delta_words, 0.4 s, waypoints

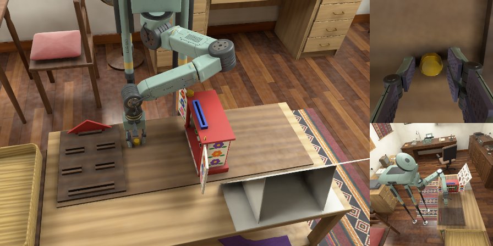R -152 1011 825, 1 100 0, -99 1 -15, 42. Base. Camera 1782, 3 74 68, 100 -5 0

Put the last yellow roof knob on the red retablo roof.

R down 2 tipaway 0 close 40 B500500500
